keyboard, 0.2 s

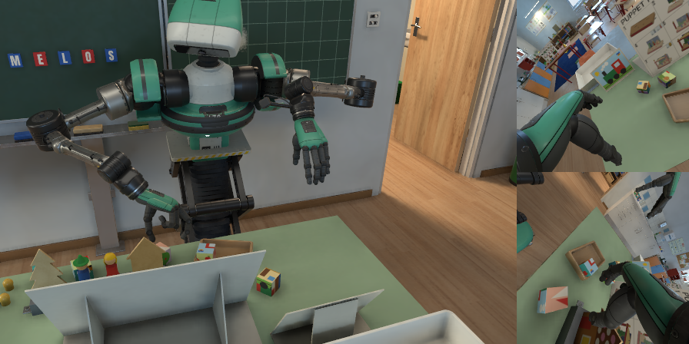R -226 654 925, 9 96 -26, 97 -3 22, 62, tips 15 8 124, 24 85 125, 7 86 125, -10 41 66, -21 39 59. L 128 523 1048, 0 100 0, -28 0 96, 96, tips 15 12 123, 21 -106 124, 4 -106 125, -13 -107 122, -28 -104 102. Camera 772, 1 45 89, 100 -1 0

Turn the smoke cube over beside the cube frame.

R> a24 f1 w18 k9 q11 l4
